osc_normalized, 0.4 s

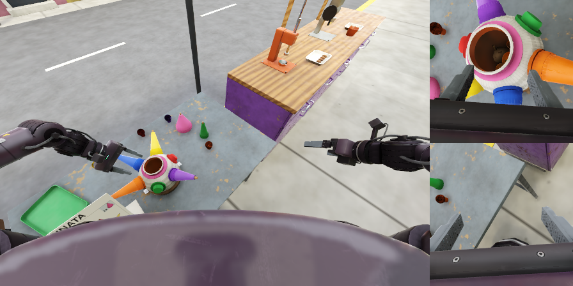R 397 -400 1090, 54 26 -80, -10 -92 -37, 110. L 378 346 997, 4 -57 -82, -78 50 -38, 74. Base. Head 0 57. Camera 123 0 1561, 54 0 -84, 0 -100 0

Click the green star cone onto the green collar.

[0.002, -0.002, -0.001, 0.000, 0.000, 0.000, -1.00, 0.230, -0.247, -0.009, 0.090, 0.203, 0.717, -0.35, 0.000, 0.000, 0.000, 0.000, 0.000]
